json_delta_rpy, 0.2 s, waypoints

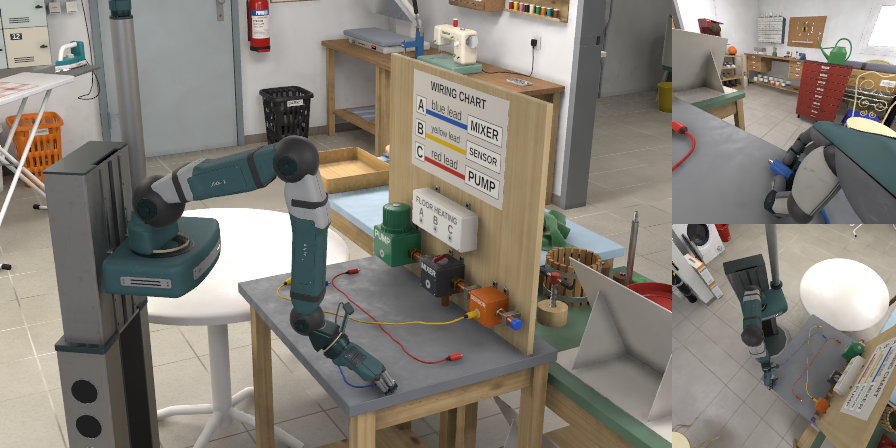R 566 -39 817, 41 40 -82, 70 -71 0, 10, tips 18 29 106, 18 63 108, 6 44 75. Base. Camera 738 -1739 1857, -15 92 -36, 99 16 -1

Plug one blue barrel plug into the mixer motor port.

{"arm": {"position": {"x": -0.6, "y": 0.0, "z": -3.1}, "rotation": {"roll": 0.0, "pitch": -0.3, "yaw": -0.1}, "grip": 0.00, "thumb": {"thumb_x": 1.2, "thumb_y": 16.7, "thumb_z": -7.3}, "index": {"index_x": 3.4, "index_y": -16.3, "index_z": -8.4}, "middle": {"middle_x": 0.0, "middle_y": -1.0, "middle_z": -3.0}}, "base": {"forward": 0.2, "left": 0.0, "turn_left": 0.1}}
